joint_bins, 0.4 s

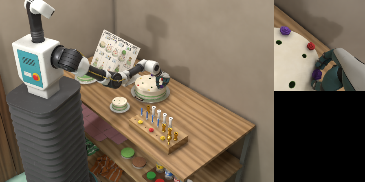R joints 41 16 47 5 -53 12, 631 -427 98, 0 -1 -100, 94 -35 0, 36, tips 14 21 125, 24 71 125, 6 72 126, -10 42 61, -22 40 55. Torso joints 446. Base. Camera -1228 -1228 1443, 73 39 -57, 47 -88 0

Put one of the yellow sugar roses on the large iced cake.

109 133 177 126 95 145 145 129 121 128 128 135 128 128 135 128 128 127 130 128 128 130 128 128 128 128
